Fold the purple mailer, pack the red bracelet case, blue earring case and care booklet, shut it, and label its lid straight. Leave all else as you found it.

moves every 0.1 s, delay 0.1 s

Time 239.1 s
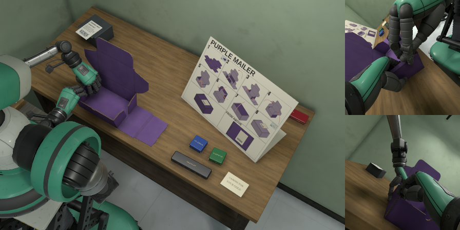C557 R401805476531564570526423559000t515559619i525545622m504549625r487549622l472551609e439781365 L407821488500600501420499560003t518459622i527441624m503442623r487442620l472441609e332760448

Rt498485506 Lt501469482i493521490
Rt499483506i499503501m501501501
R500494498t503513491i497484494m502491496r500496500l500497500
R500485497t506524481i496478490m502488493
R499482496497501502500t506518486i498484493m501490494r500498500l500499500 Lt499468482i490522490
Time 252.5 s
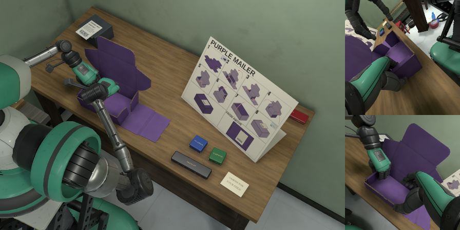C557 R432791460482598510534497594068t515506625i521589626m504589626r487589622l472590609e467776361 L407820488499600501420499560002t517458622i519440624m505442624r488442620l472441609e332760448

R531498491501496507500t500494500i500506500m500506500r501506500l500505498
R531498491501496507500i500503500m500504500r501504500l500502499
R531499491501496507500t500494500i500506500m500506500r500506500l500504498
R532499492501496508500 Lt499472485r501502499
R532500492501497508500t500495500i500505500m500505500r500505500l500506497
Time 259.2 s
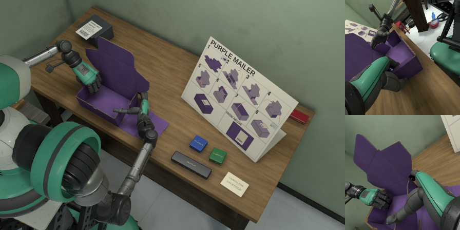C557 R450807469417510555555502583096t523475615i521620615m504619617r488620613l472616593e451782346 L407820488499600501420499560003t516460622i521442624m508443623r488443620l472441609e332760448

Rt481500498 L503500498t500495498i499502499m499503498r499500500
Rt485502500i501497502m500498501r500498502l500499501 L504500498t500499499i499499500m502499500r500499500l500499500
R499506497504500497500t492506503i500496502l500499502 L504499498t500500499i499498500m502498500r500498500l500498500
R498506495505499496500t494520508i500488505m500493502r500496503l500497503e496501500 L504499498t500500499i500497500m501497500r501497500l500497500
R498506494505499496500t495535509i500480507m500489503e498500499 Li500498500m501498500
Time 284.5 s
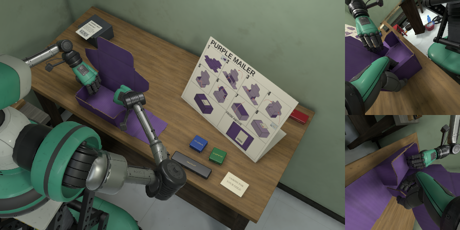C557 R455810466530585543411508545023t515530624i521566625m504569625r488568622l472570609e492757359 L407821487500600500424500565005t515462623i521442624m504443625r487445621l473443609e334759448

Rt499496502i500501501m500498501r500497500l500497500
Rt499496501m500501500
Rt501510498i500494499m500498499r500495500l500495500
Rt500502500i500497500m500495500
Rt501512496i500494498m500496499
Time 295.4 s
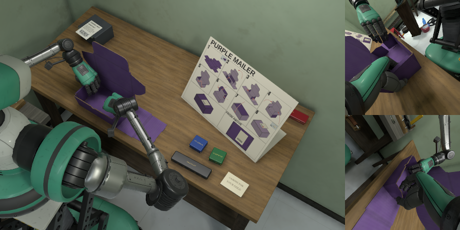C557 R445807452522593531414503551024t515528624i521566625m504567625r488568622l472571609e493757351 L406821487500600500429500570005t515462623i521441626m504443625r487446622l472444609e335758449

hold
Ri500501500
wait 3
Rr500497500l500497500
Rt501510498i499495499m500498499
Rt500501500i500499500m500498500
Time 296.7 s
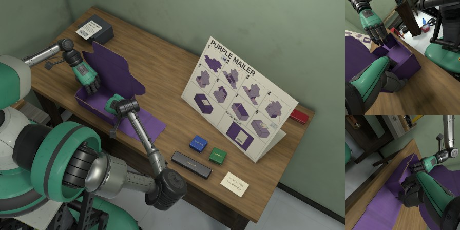C557 R446810453522592531414503551004t517542620i521560624m504562624r488565622l472567609e492758352 L406821487500600500429500570005t515462623i521441625m505443625r487446622l472444609e335758449

Rt503524489i499486495m500492497r500498500l500498500 Lr500501500
Rt502515493i500489496m500495498r500495500l500495500
Rt503521489i500483493m500494498r500495500
Rt503520489m500495498
Rt503524486i499481492m500494498
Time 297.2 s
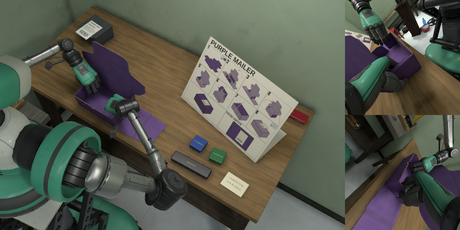C557 R446810453522592531414503551000t517546620i521559624m504557623r488559622l472561609e492758352 L406821488500600500429500570005t516462623i521441625m505443625r487446622l472444609e335758449

Rt503525484i498480491m500494497
Rt503527484i497478491m501491497r500497500l500497500
R500500500499500500500i497477490
Rt504528483m501491496l500497500
R500500500500500500500t504530482i501476489m500490496r500498500l500498500
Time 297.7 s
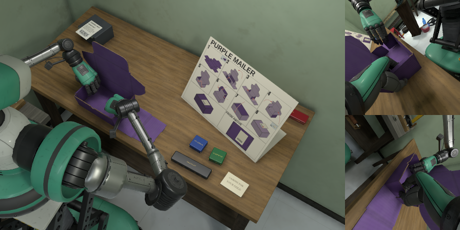C557 R446810452522593531414503551000t516546620i519558624m505556624r488555622l472558609e492758352 L406821488500600500429500570005t516462623i521441625m505443625r487446622l472444609e335758449

R500501501499500501500
R501501502497500502500
R502502503496500502500
R502503504495500503500
R502504504495500503500
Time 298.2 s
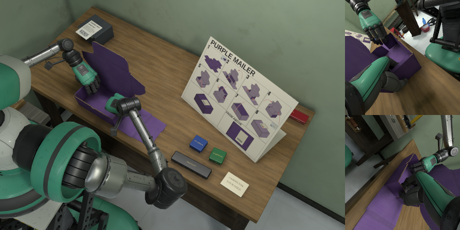C557 R446810453519594528414502550000t516545621i520558624m504556624r488554622l472556609e492758353 L406821488500600500429500570005t516462623i521441625m505443625r487446622l472444609e335758449

R503504504495500503500 Li499509497m500502499r501502499l500501500
R504505504495500503500
R504506505494501503500
R503507504494501503500
R504508505494501502500
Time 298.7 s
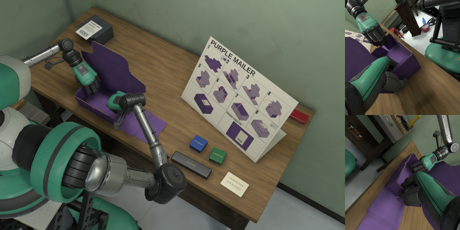C557 R446810454513597520413501550000t516545621i520557624m504556624r488553622l472556609e492758357 L406821487500600500429500570005t516463623i521442625m505443624r488447621l472445609e335758449

R504508504495500502500
hold
R502506501 Lt501491497m499500500r499500500
hold
hold
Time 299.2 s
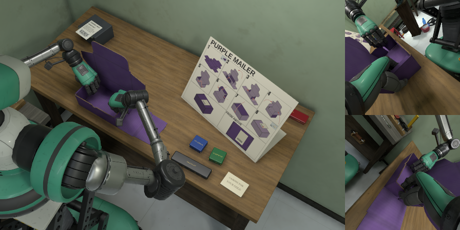C557 R447811455509598515413500549000t516545621i520557624m504556624r488553622l472556609e491758359 L406821487500600500429500570005t515463623i520442625m504443624r487447621l472445609e335758449

R502506502 Lt500492498m500501500r501501500
R502507502
R503508502t503530482l500499500
R503508502
hold
hold
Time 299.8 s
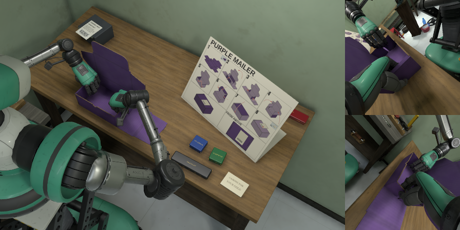C557 R447812456509598515413500550000t516545621i520557624m504556624r488553622l472555609e491758360 L406821487500600500429500570005t515463624i520442625m504444624r488447622l472445609e335758449

hold
Rt501524487i500481491m501492496
R501505501t500516493i500487495m501494498 Lt501491497i500507498
R501504500t500506498i499495498m500498499
Rt499500500i498500500m499500500
R502504500t500500499i499501500m499501500r500502500l500502500
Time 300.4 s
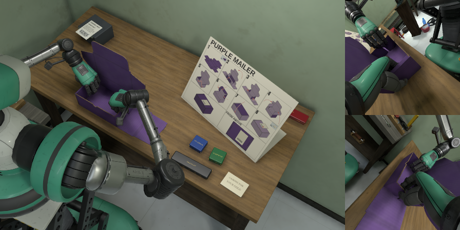C557 R447812456509598515413501550000t516544622i521557625m504556624r488553622l472555609e491758360 L406821487500600500429500570005t515463623i521442626m504444625r488447622l472445609e335758449

R502503500r500501500l500501500
R501501500t500500499i499501500m500501500r500502500l500502500
R500498500t500498500i499503500m500504500r500504500l500504500
R500491499t499487502i500510500m501510500r500512500l500511500
R499482498t499490502i501505500m501505500r500508500l500507500
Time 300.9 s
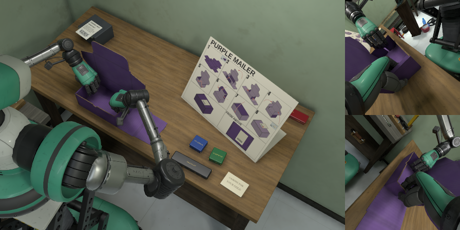C557 R447811456510599514413501550005t516541621i520561625m503560624r488558622l472559609e491758360 L406821488500600500429500570005t516463623i521442626m504444625r488447622l472445609e335758449

R496473498500502500500t499487502i501508500m500507501r500510500l500510500
R493469498500505501500t500493501i501503500m500503501r500505500
R488474500500511503500t500493501i500504500m500505501r500505500l500506500
R483483502500516504500i500501501l500503500
R481490504501518505500t500497500r500502500l500502500
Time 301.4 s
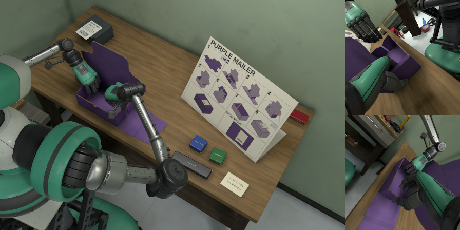C557 R443798455509599513420499560029t515525624i521570625m504569625r488570622l472572610e493756359 L406821487500600500429500570005t516463623i521442626m504444625r488447622l472445609e335758449

R481493505501518505500t500498500i500501500m500502500r500502500l500502500
R481495504501518505500
R481494504501518505500t500498501l500502500
R481494504501519505500i500501500
R482495505501519505500t500498500i500501500m500501500r500501500
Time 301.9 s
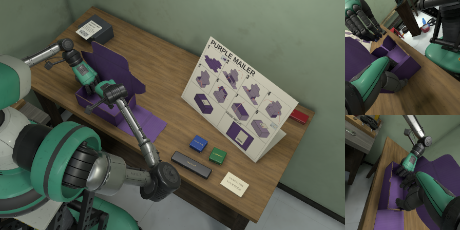C557 R433795457503599513444491583034t515522624i521571625m504572625r488572622l472574610e488762359 L406821487500600500429500570005t516463623i521442626m504444625r488447622l472445609e335758449

R481495505500518505500t500499500i500501500
R481496505500518505500t500499500i500501500m500501500r500501500l500501500
R481496505501519504500i500501500m500501500
R481498505500519503500t500499500i500501500m500501500r500501500
R481498506500519503500
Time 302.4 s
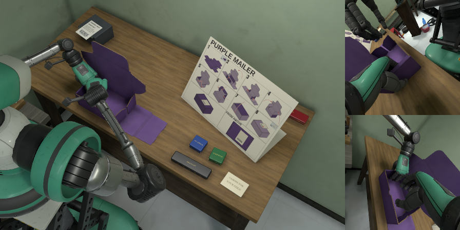C557 R423792460499599513477487596038t515520624i521573625m504573625r488573622l472575610e477770362 L406821487500600500429500570005t516463623i521442626m504444625r488447622l472445609e335758449

R480500507500519503500i500501500m500501500r500501500l500501500
R480500508500518502500
R480501508499518502500t500499500i500501500m500501500 Lt501491497i500508497m501500500r499500500
R480502508499519502500
R481502508499519501500r500501500l500501500
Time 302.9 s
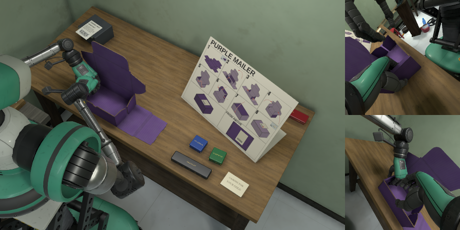C557 R412793464498599513512488598040t515520624i521574625m504574625r488574622l472576610e460777367 L406821488500600500429500570005t516463623i521442626m504443625r487447622l472445609e335758449

R481502508499519501500 Lt500491497r501501499
R480503509499519502500t500499500i500501500m500501500
R480504509499518502500e472497518
R481506510499517501500e482492523
R487512511500512501500e494491521
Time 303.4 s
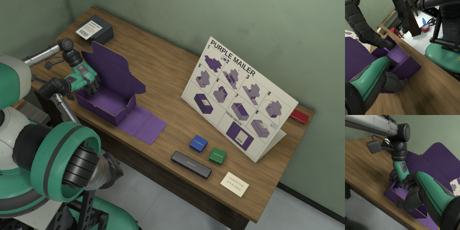C557 R402795468498599511546491589042t515519624i521575625m504575625r488575622l472577610e442778375 L406821488500600500429500570005t516463623i521442625m505443625r488447621l472445609e335758449

R494516511500506500500e502492515 Lr499500500
R499512507500502500500e504496508
hold
hold
hold
R499504500m500502500e502499502
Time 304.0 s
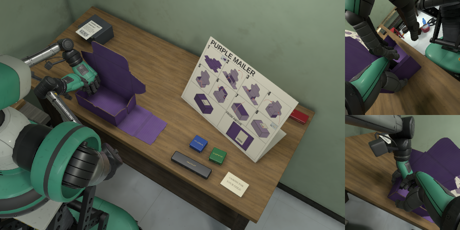C557 R399799472499599512553491584041t515518624i521575625m504574625r488575622l472577610e441775382 L406821488500600500429500570005t516463623i521442625m505443625r487447621l472445609e335758449

R498507500e504498503
R499508500500501500500m500503500e505498504
R499507500m500503501e505498503
R500507501e504499501
R501507501m500504501
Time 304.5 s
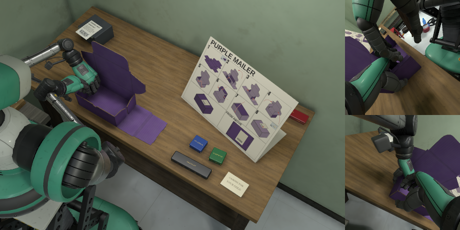C557 R399802472500599512554490584041t515518624i521575625m504574625r488575622l472577610e443774384 L406821488500600500429500570005t516463623i521442625m505443625r487447621l472445609e336758449

R501506501
hold
hold
R501507501m500505501
R501509501
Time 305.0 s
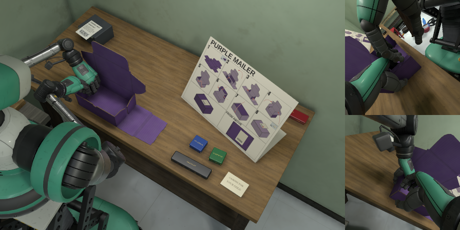C557 R398803472500599513554489583041t515518624i521575625m504574625r488575622l472577610e444774384 L406821488500600499429500570005t516462623i521442625m505443625r487447621l472445609e336758449

R501511500
R501512500i501501501
hold
Rm500505500
hold
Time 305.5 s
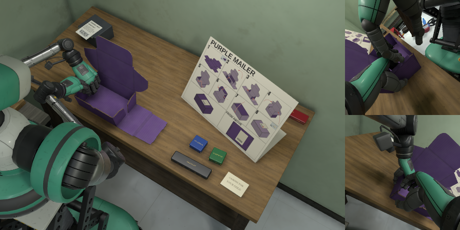C557 R398803472500599515554488583041t515518624i521575625m504575625r488575622l472577610e444774383 L406821488500600499429500570005t516463623i521442625m505443625r487447621l472445609e336758449

hold
Lt502480492i499513495m499503499r501503499
Rm501505501 L500502499t504467483i498521491m500507497r501504498
Lt506461477i498525488m500509496r501505498
Li500525487
Ri501501502m500506501 Lt506461476i501526487l500501500
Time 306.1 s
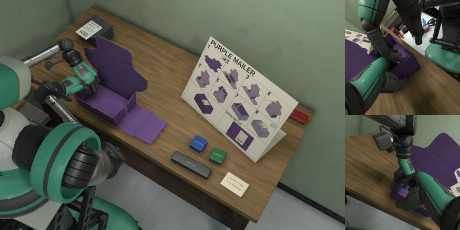C557 R398803472500599515554487583041t515518624i521575625m504574625r488575622l472577610e444774383 L406821488500600499429500570002t516461623i519442625m504444624r487448621l472445609e336758449

Rm500506501 L501502499
hold
Ri501502501
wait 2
Ri501502500 Lt502478491i499513495m500504498r500502499
Lt499500500i500501500m500501500r500501500
Ri501502500 L501501498t500501500i500499500m500499500r500499500l500499500
Rm500505500 Lt500501500i500498500m500498500r500498500l500498500
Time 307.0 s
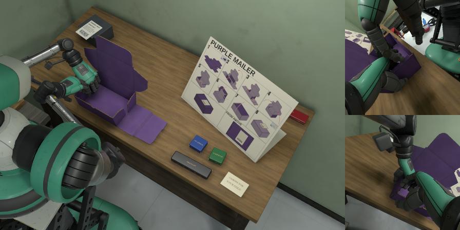C557 R398803472500599515554488583042t515518624i521575625m504575626r488575622l472577610e444774383 L406821488500600499429501570004t516462623i522442626m503444625r487448621l473446609e336758449

Ri501502501
hold
L501500499t500501499i500498500m500497500r500497500l500497500
Rm500506501 Lt501501499i500498500
L501500499t500504499i500495499m500495500r500493500l500493500
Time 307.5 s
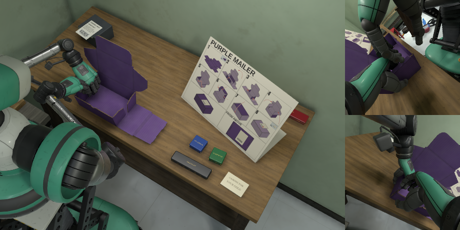C557 R398803472500599515554488583042t515518624i521575625m504574625r488575622l472577610e444774383 L406821487500600499429501570010t516466624i522439626m503442624r487445621l473443609e336758449

L501499499t500505500r500492500l500492500
Rm501507501 Lt499504501i499496499
Lt499501501i499498500m501499501
Ri500501501 L501499499t499502501i499498500m501497501r500496500l500496500
Li500499501m500497501
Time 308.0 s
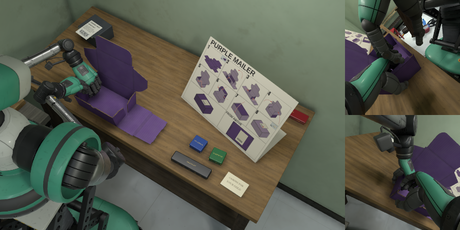C557 R398803472500599515554487583042t515518624i522576625m504575625r488575622l472577610e444774383 L406821487500600499429501570021t515471624i521433625m504437625r487436621l473434609e336758449

L501499499i500501501m500497500
hold
Lm500500499
Rm502508501
hold
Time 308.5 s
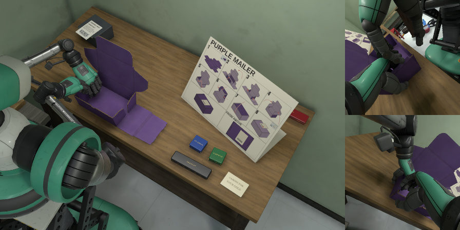C557 R398803472500599515555487583042t515518624i521576626m504575625r488575622l472577610e444774383 L406821487500600498429501570024t515472624i521433626m504434625r487433621l473431609e336758449

Ri500501500 Li501501499
Lm500500501
Lt500499500i500502500m500499501r500504500l500504500
Rm501508501 L501499500502500500500t500495499i499504500m500501500r500506500l500506500
L500499501502499500500t501491498i499506499
Rm501508501 L500500501502499499500t501492498i500506498m500502499
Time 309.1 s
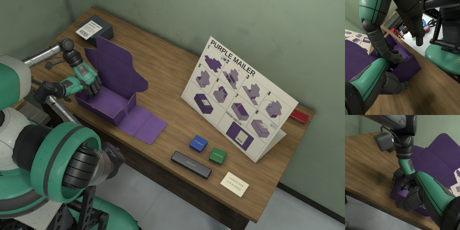C557 R398803472500599515555487583042t515518624i521576625m504575625r488575622l472577610e444774383 L406821487499600498428501570022t515471624i521434626m504433625r487436621l473434609e336758449

Ri500500501 L500500501502499499500t500496499i500504499
L500500502502499499500t500497499
Ri501500501 L500500502502499499500t500496499i500503500m500501500r500501500
L500500502501499499500t500496499m500502500r500502500l499502500
Ri501500501m500506500 L500500502501498500500t500496499i500503499
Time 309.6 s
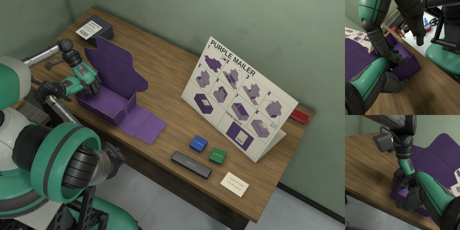C557 R398803472500599515554488583042t515518624i520576625m505576626r488575622l472577610e444774383 L406821487500600499427501568012t516464623i521438625m504435625r487439621l473437609e335759449

Lt500496499i500503499m500502500r500502500l500502500
L500500502502499499500t500496499
Rm499505501
Li500503500m500501500l500501500
Rm499504501 Lr500501500
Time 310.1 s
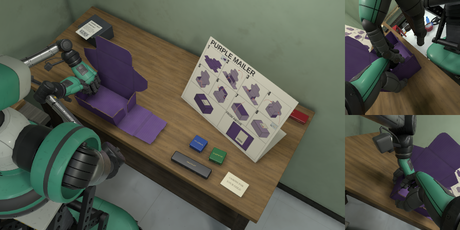C557 R398803472500599515554488583043t515518624i521575625m505577625r488575622l472577610e444774383 L406821488499600499425500566009t516463622i521440624m504438625r487442621l473439609e334759449

Lt500496499l500501500
Rm500503500 Lt499495499i500503499m500501500r500501500l500501500
Ll500501500
Li500504499m500501500r500501500l500501500
Lt500495499m500501500l500501500
Rm499503500 Lr500501500l500501500
Lt500494499i499505499m500501500r500501500l500501500
R502505500i501501501 Lm500501500r500502500l500501500
R502495499 Lm500501500l500502500
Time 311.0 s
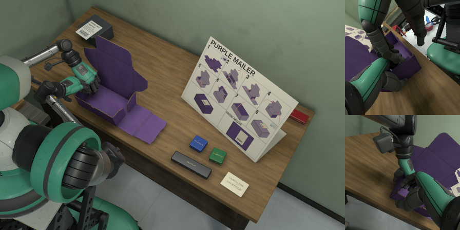C557 R398803472500599515554488583042t515518624i521575625m504576625r488575622l472577610e444774383 L406821488499600499425500566006t516462623i521441625m504440625r487444621l473442609e334759449

R505486498497496501500i501500501m500502500 Lt500493498i500506499m500502500r500502500
R511481496499490500500i500499500 L500501501i500507498r501501500
R516484492500485499500t500501500i499498499m500498500 Ll500501500
R519490490500482499500m500497500 Lt499493498r500502499
R521494490500481498500i500498499m501500500r500499500l500499500
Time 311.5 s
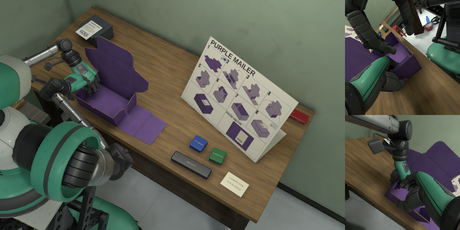C557 R403796469499599512540489591042t515519624i521574626m504576625r488575622l472577610e450774382 L406821488500600500425500566005t516462624i521441626m504442625r488444622l473444609e334759449

R521496491501481498500t501505500i500497500m501500500e538494486
R520496492501481498500t500501500i500499500m500498500
R520496491501481498500t501506499i500498500
R520496491500481498500t500499500i500501500m500497500r500499500l500499500
R520497491500481497500
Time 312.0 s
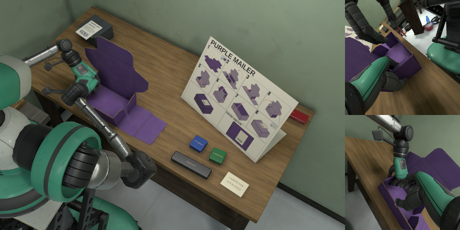C557 R414794464499599514505486599034t515523624i521572625m504574625r488574622l472576610e469771374 L406821488500600500425500566005t516462624i521441626m504442625r487445621l473444609e334759449

R519498491501482496500t500498500i500501500r500499500l500499500
R518500491501482496500
R517501491501482495500t500502500i500499500r500499500l500499500
R516501492501482494500t500508499i500496500m500498500
R516502492501483493500t500502500i500499500m500499500r500499500l501499500
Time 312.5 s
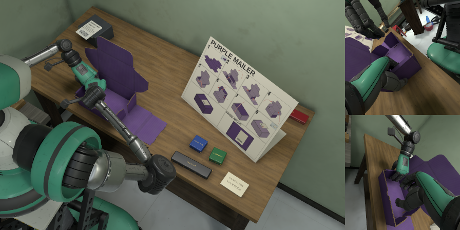C557 R424793459503599516470486594035t515523624i521572625m504572625r488573622l472575610e485763366 L406821488500600500425500566005t516462624i521441626m504442625r487445621l473444609e334759449

R515503492501483493500t500498500
R514503491501483492500t500497501i500501500m500499500r500499500l500499500
R514503491501483492500
R514504492501483492500t500502500i500499500r500499500l500499500
R514505492501483492500t500501500
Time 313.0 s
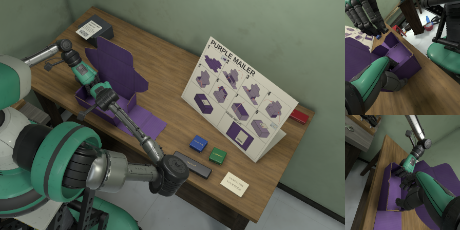C557 R432795455512597521440491580033t515523625i521571625m504571625r488572622l472574610e494754361 L406821488500600500425500566005t516462624i521441626m504442625r487445621l473444609e334759449

R514504492502483492500i500499500r500499500l500499500
R514504491502483492500i500499500
R515504491501483491500i500499500m500499500r500499500l500499500
R515504491501483491500
R511503494501487494500
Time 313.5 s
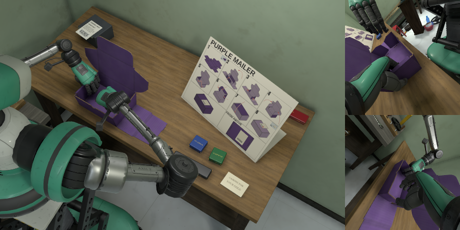C557 R440797450520594529418500557031t515524625i521570625m504570625r488570622l472573610e501746357 L406821488500600500425500566005t516462624i521441626m504442625r487445621l473444609e334759449

hold
R501500500
hold
hold
R503510503500500499500t500503499i500499500r500499500l500498500 Lt499492497r501501500
R506521506t501510498i500496499m500498499r500497500l500497500
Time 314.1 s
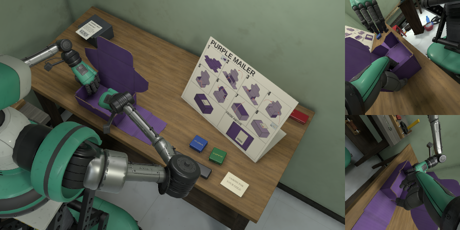C557 R442797449521593531413503550031t515524625i521569625m504570625r488570622l472572610e502743356 L406821488500600500425500566005t516462624i521441626m504442625r487445621l473444609e334759449

R506525508500499500500t500503500i500499500m500499500
R506523508t501511498i500494499m500497500r500497500l500497500e497504505
R505519507501499500500t499498501i500500501m500499501
R504513505t500502500i500499500m500499500
R502507502t501515495i500492498m500495498
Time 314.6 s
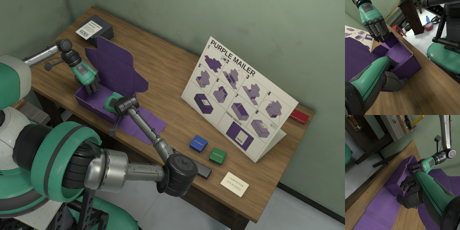C557 R445808453521592532413503549017t516533623i521565625m504567625r488566622l472568610e500746358 L406821488500600500425500566005t516462623i521441626m504442625r488445622l473444609e334759449

Rt500501500i500498500m500499500
R500500500t499493502i500502501m499499501
Rt499491503i500502501m499500501r500497500l500497500
Rt500499501m499500500
Rt501511497i500494499m500498499r500495500l500495500
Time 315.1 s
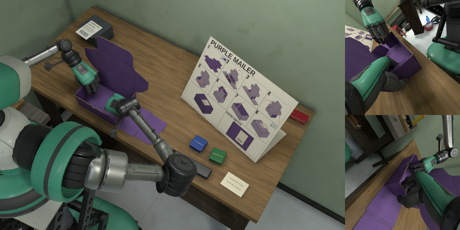C557 R446810454521592532413503549018t515532624i521564625m504565625r488565622l472567610e500747358 L406821488500600500425500566005t516462623i521441626m504442625r488445622l473444609e334759449

Rt500502500i500497500m501495500
Rt501511496i500495498m501496499
Rt499496502i500500501m500499501
Rt500499500i500499500m500499500r500497500l500497500
Rt501514494i499491497m500495498
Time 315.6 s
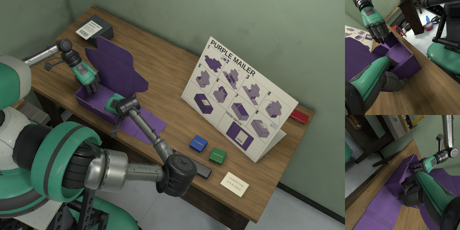C557 R446810454521592532413503549005t516540622i521559624m504561625r488560622l472562610e500747358 L406821488500600500425500566005t516462623i521441626m504442625r488445622l473444609e334759449

Rt504533483i499482492m500489495
Rt505534480i499480491m500489495r500497500l500497500
Rt505530482i499478490
Rt505530482i499477489r500497500l500497500
Ri500476488m501491496
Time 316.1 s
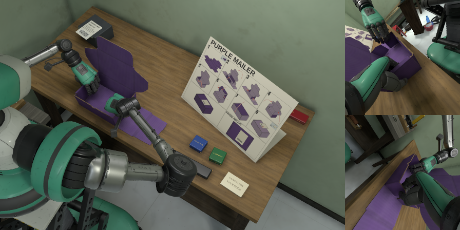C557 R446810453521592532413503549000t516545621i519557624m503556623r488556622l472558610e500747358 L406821488500600500425500566005t516462623i521441626m504442625r488445622l473444609e334759449

Rt505531481r500498500l500498500
Ri498475488m501490496
R501501501498500501500
R501501503496500502500
R502502503496500502500
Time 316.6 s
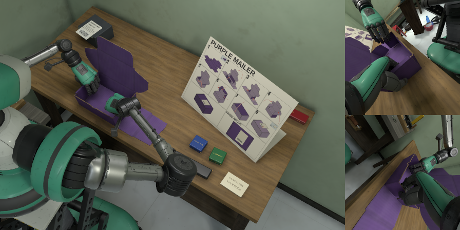C557 R446810454520593531413503549000t516545621i522557625m504555624r488553622l472555610e500747358 L406821488500600500425500566005t516462623i521441626m504442625r488445622l473444609e334759449

R502503504496500502500
R503504504496500502500
R503504503495500502500
R503504503495500503500
R502504503496500503500
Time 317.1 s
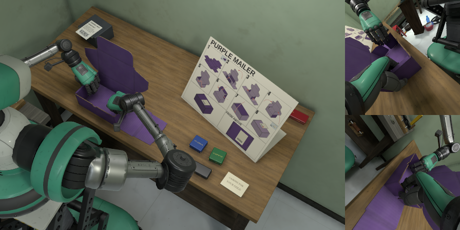C557 R447811455515596523412502548000t516545621i522557625m504555624r488553622l472555610e500746361 L406821488500600500425500566005t516462623i521441626m504442625r488445622l473444609e334759449

R502504503496500502500
R502504503495500502500
R503505503495500502500
R503506504496500502500
R503506503497500501500 Lt501492497i499507498
